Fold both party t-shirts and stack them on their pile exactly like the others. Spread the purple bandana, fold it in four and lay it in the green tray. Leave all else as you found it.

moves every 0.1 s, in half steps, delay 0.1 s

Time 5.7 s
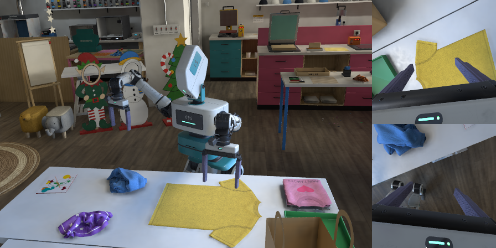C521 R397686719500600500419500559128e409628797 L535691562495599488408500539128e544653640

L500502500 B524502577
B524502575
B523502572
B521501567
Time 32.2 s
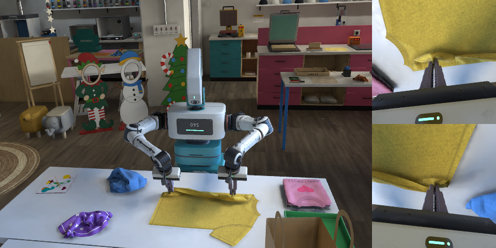C521 R473738630508588547401500516004e425670661 L549732607506592539401500516005e589660643

R499510489513500500500 L497536475507500498500
R499510492511500499500 L499532479507500498500
R498508493508500499500 L498526483506500499500
R498504496506500499500 L499520489504500498500
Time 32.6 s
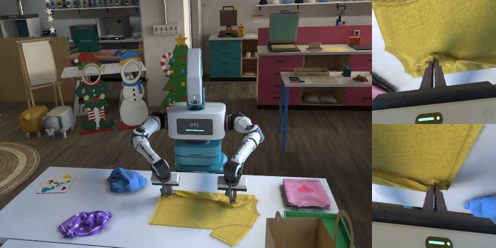C521 R472740627509583555401501515004e434676658 L548739602507589546401500516005e577669639

R498502499 L499510494501500498500
hold
hold
hold
R500500500500500500530 L500500500500500500529
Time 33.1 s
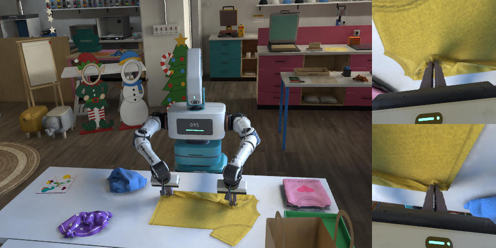C521 R472741627509582557401500515004e436677657 L548741601508588547401500516005e573673638

hold
hold
hold
hold
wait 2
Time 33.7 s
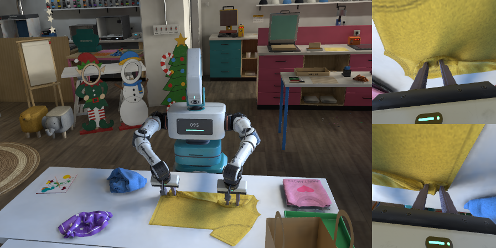C521 R472741627509582557401500515034e436677657 L548741601508588547401500516034e573673638

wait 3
R500500497 L501500498
R501492493494500501500 L499492494494500501500
R499482489489500501500 L499484489489500501500
R496472482482500504500e477460507 L498472483483500502500e524462508
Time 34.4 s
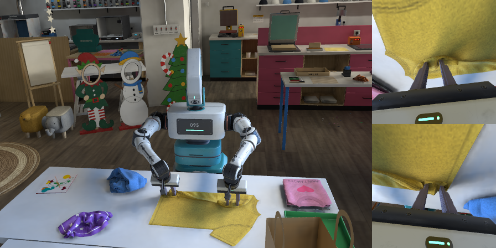C521 R472740626509584554401500515034e436677657 L548740600508589544401500516034e574672638

R495466473475500503500 L496466476479500504500e529452512
R492462468471500505500 L495460471473500505500e537456514
R490458464469500504500 L493458467471500505500e539458518
R488458460466500504500 L496458464468500505500e538456520
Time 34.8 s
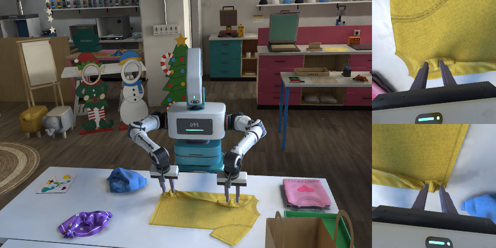C521 R471732620505593537401500515034e430667660 L547732595505596528401501516034e580663640

R485458458466500504500 L496458464468500505500
R485458458468500505500 L493458464468500505500
R483460456468500505500 L491460463468500505500
R482464458469500504500 L493464464471500505500
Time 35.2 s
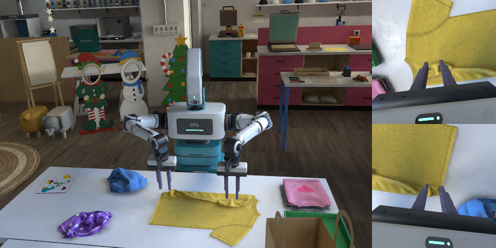C521 R467722611502599512401500515034e424658664 L545723587501600503401501516034e588654645

R483470464473500502500 L495470468473500505500
R485478470480500502500 L494478475479500504500
R489484479486500502500 L496484482486500502500
R496492489492500501500 L497492490
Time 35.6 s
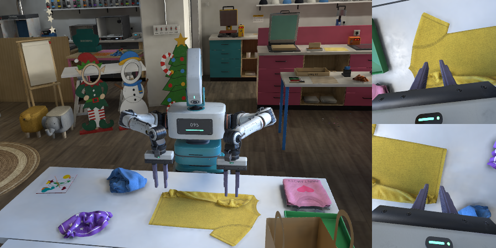C521 R464716603499600494401500515034e420653667 L544717580498599485401500516034e593650648

R498498496
L500500500
L501500498499500502500
hold
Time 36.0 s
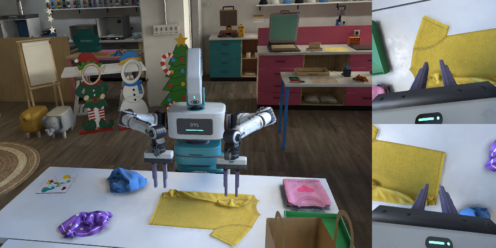C521 R463716602499600492401500515034e419653668 L544716579498599484401500516034e593650648

L502500501
hold
R500500503 L500500503
R505500514503500500500e498490506 L499502514504500498500
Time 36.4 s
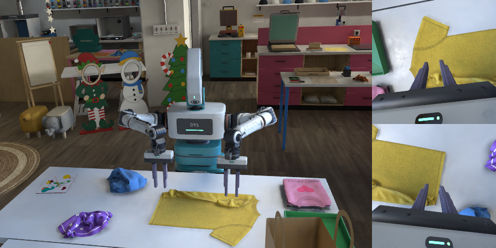C521 R463716602499600492401500515034e419653668 L544716579497599483401500516034e594650648

R509500530 L499502530507500498503
R517504549506500499500 L499504547508500499500e514488511
R522508563511500499497 L499506563511500499504e517486514
R526512574514500498500 L499512576517500498500e519494512
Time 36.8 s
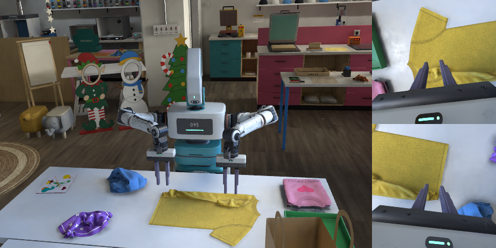C521 R466717611500600495401500515034e417651670 L544717588498599488401500516034e596648650

R528518581514500498500 L500520581520500498507e517500508
R527528582515500497500 L499528583522500497500e512504504
R525536578518500496500 L498536580524500496500e508510499
R524550567517500498500 L500550571522500497500e507516495
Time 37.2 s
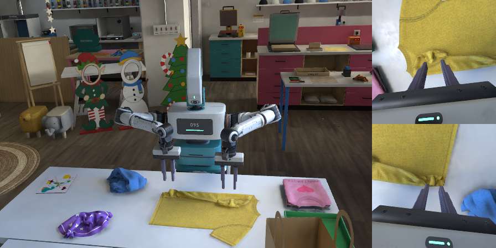C521 R472722628501600506401500515031e414651672 L544722605501600503401500516041e600648652

R521558554514500498500 L502560560520500498500
R515562540 L501566541511500499500
R508560522503500500497 L499564524504500501503
R504550511 L500552513
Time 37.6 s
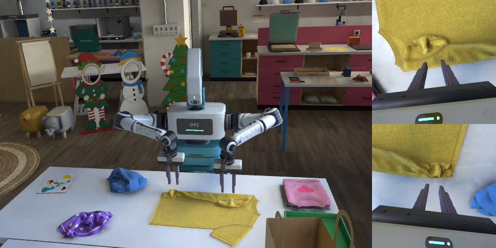C521 R476734639502599514401500515031e412656670 L544735617503599514401500516041e602652651

R503536505 L501538506500500500500
R502518501 L502520501
hold
L500500500500500500497
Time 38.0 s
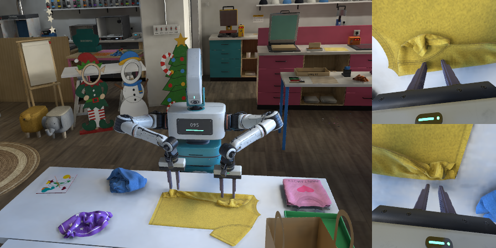C521 R477741640502599514401500515028e412660669 L544742618503599514401500516044e602656649

hold
L500498500500500500509
hold
hold
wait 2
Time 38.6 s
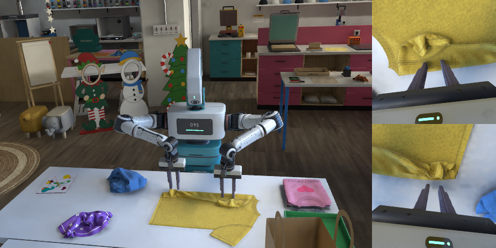C521 R477741640502599514401500515028e412660669 L544742618503599514401500516041e602656650

hold
hold
R498502493 L499504494
R497506485 L499506489
R496508476e511502493 L496508482
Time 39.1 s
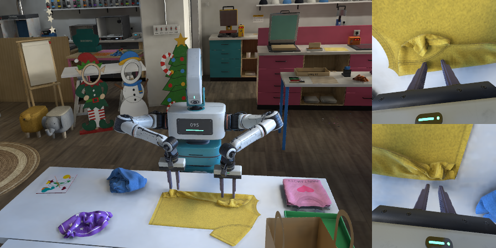C521 R477741639502599514401500515028e413660669 L544742618503599514401500516043e602656649

R493508469e511502493 L496508476
R493508464 L495506468
R488508463 L494504459
R490504464 L493504457
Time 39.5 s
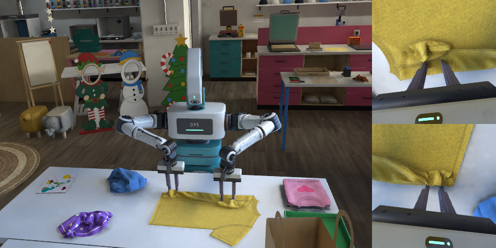C521 R475743633502599514401500515028e415661667 L543743612503599514401500516043e599657647

R490502467 L496502456e470506487
R491502470 L496504456e470508487
R491502470 L495504455e470510487
R491502470 L496504456
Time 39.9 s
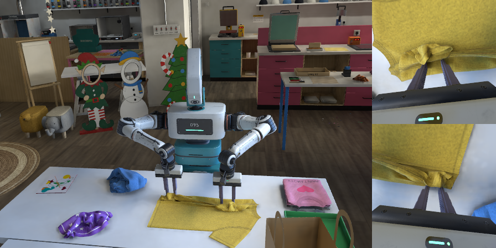C521 R473743625502599514401500515028e417663665 L542744603502599515401500516043e592660644

R489504469 L496504456
R489502466497500500500 L496504454497500500500
R488500463 L496504454496500499500
R487500462497500500500 L496504454494500501500
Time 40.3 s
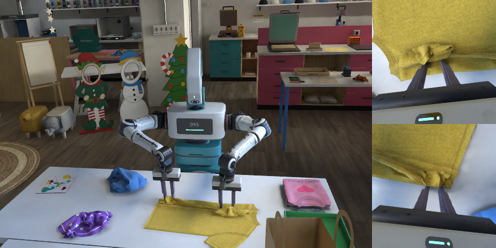C521 R471744618502599513401500515028e419665664 L540744593502599514401500516043e585663641

R484502462494500501500 L493504454494500501500
R484502462 L495504455496500499500
R485500460494500501500e514500495 L496504454493500499500
R485496460489500501500e506492499 L497496452486500502500
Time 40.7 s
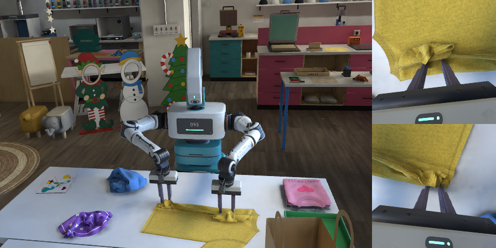C521 R467744610502599511401501515028e422667662 L539744583502599511401500516043e577667639

R484486462485500503500 L500490454480500502500
R485476468482500504500 L499478459476500502500e518470509
R489466471480500502500 L499466466475500503497
R490462477483502502500 L503458477476500504500
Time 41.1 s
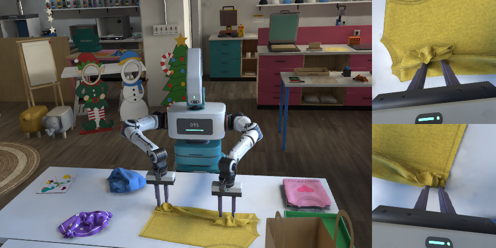C521 R464741602500600501401500515028e422664663 L538741574500600498401501516043e576665639

R492460481488500503503 L505460484479500504495
R492460484492500501500 L506460489485500503500
R493458487494500501505 L507458495488500503500
R493458489496500502500 L505456497488500503500
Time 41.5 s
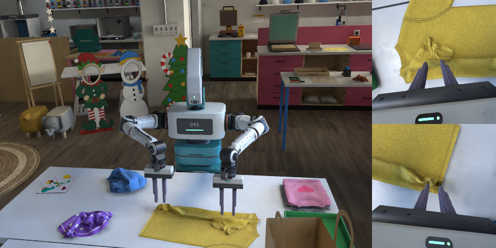C521 R462732597499600491401500515028e419660665 L539732570497598483401500516038e584658642

R496456492497500500503 L506458499489500501497
R497460495497500500500e502480507 L506462499489500501500
R497466495497500500500e504476508 L504466501492500501500
R498474499497500500500e501484506 L505472504494500501500
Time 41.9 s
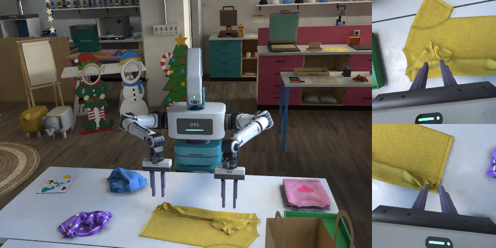C521 R461723595498599488401500515034e420656666 L540723569496596473401500516035e590653646

R498482499 L503480502494500501500
R498490499
hold
hold
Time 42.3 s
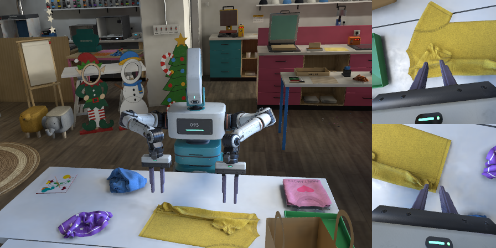C521 R460718595498599487401500515034e420654667 L541718570495595469401500516035e593650647

hold
R516504500500500500503 L508504503503500500500
R534508496503500500505 L517510508507500498503e502500501
R551512494506500499500 L527518511511500499500e503504500
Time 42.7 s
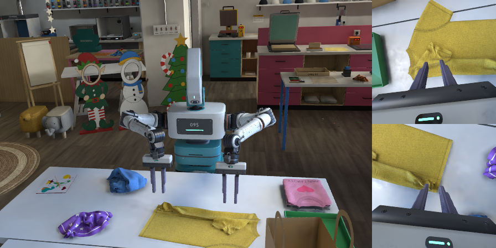C521 R463719595498599487401500515036e421654667 L542719570495596471401500516035e593651647

R565520492506500499504 L533526513514500498507
R575530492506500499500 L538536517518500496500
R578540495508500499503 L539542518521500496503
R575548495508500499500 L538548520521500499500
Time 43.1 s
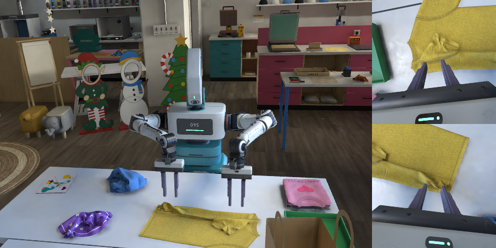C521 R477724593499600492401500515046e433658661 L550726573498598483401500516045e594653647

R569554496507500498500e574532484 L534552519520500498500
R557558499506500499500 L528552517515500497500
R543558500506500499500 L520548513512500497500
R529550502504500498500 L514538508508498499500
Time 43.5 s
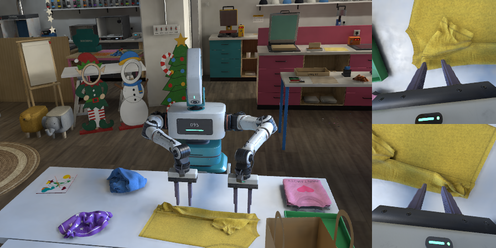C521 R491736593500600498401500515046e450665657 L557737577499600496401500516045e594660645

R519536502503500500500 L506526505506500499500
R507518501 L503512502
L502504501
hold
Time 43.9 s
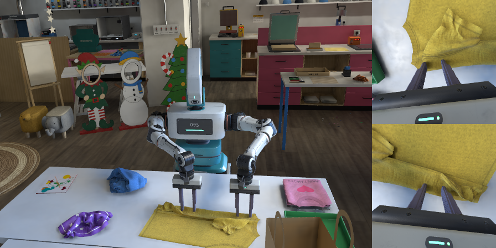C521 R495743593500600500401500515046e456671657 L558742578500600500401500516045e593663643

L500500500
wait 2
R500500500
R500502500 L500502500
R500504500 L500504500
L500504500
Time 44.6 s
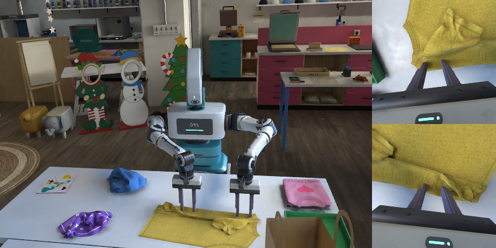C521 R495743593500600500401500515046e456671657 L558742578500600500401500516045e594663643

R500502500
R500504500 L500504500
hold
L500506500
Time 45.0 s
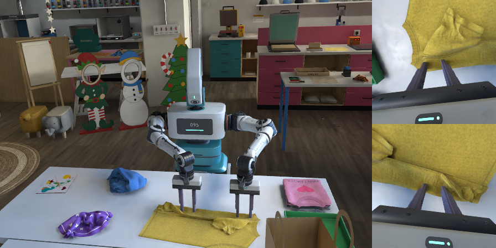C521 R495744593500600500401500515046e455672657 L558743578500600500401500516045e594664643

R501502506 L499506504
R501504511 L501506511
R502502520 L504506521
R503502528 L507506531
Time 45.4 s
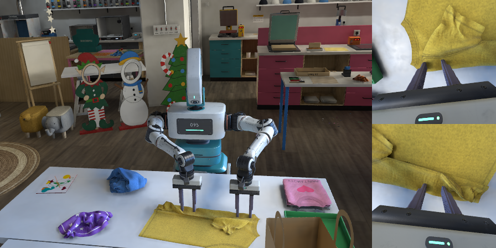C521 R495744595500600500401500515046e454671657 L558744580500600500401500516045e595664644

R506504535 L508506539
R506504541501500498500 L508506545
R507502543 L509506547
R507502543 L509506550
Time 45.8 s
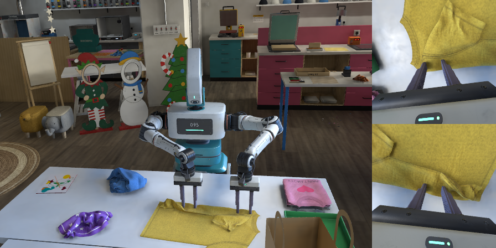C521 R496744603500600500401500515046e446668657 L560744588500600499401500516045e602662647

R507504543 L509506550
R507504543 L509506550
R507504543 L507506549
R507504546 L509506547
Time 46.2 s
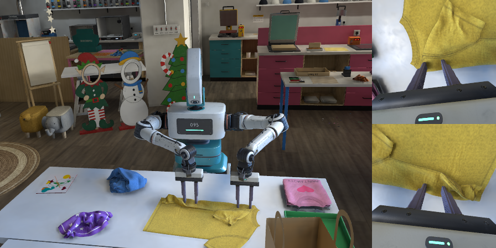C521 R498744612500600500401500515046e440666658 L561744598500600499401500516045e610660652

R505504545 L510506549
R507504543 L510506549
R507504543 L507506549
R507504543 L507506549
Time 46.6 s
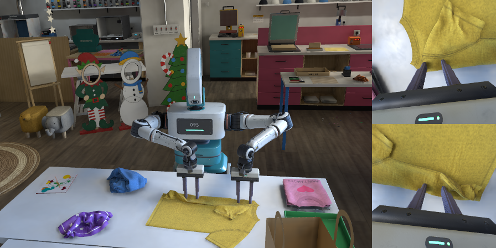C521 R499744622500600500401500515046e435664659 L563744608500600499401500516045e617660657

R507506543 L509506550
R505506545 L509506550
R507504546 L510506549
R507504543 L510506549
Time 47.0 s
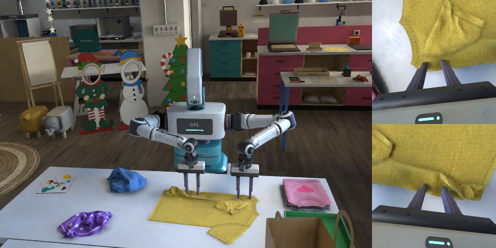C521 R500744631500600499401500515046e433662660 L564744618500600499401500516045e623661663

R507504543 L509506550
R507504543 L507506549
R507504543 L507506549
R507504543 L509506550
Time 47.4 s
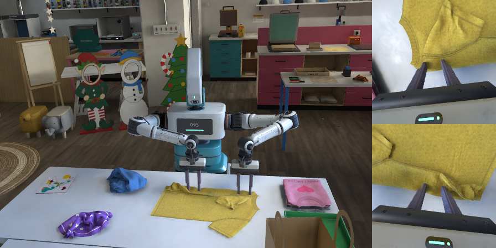C521 R502744641500600500401500515046e431661661 L566744628500600499401500516045e628663668

R507502546 L509506550
R508504545 L509506547
R507504543 L509504547
R507504543 L509504550
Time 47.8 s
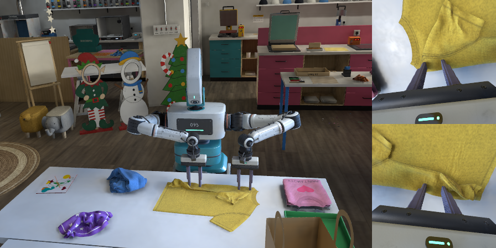C521 R503744650500600500401500515046e431660661 L568744639500600499401500516045e633665674

R508504542 L509504547
R508504539 L507506543
R505504532 L506506535
R503504525 L505506529
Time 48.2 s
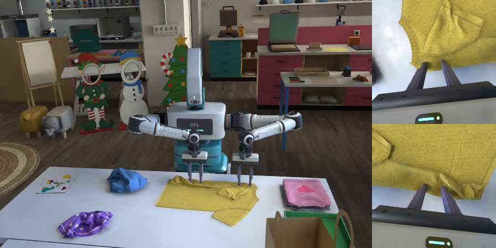C521 R505744659500600500401500515046e431659661 L569744648500600499401500516045e637668679

R503504515 L504506518
L503506510
hold
hold
R498488499500494500500
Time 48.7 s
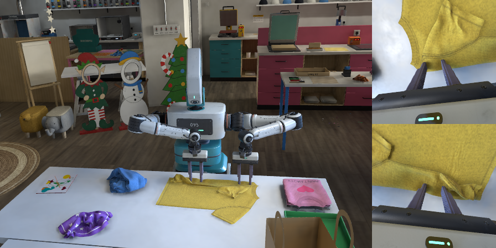C521 R505744662500600500401500515046e432658661 L570744651500600499401500516045e638669682

R496472499502488501505
R491458498502484501500
R488450496500478500506
R484460498500472500500
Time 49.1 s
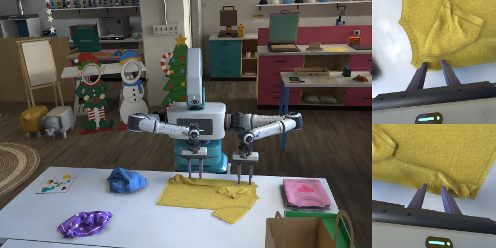C521 R504739662500600501400500507046e430656662 L570744651500600499401500516045e638669682

R480474500500468500506
R480482500500468500500
R479486501502468501500
R476488502502468501500e480496510
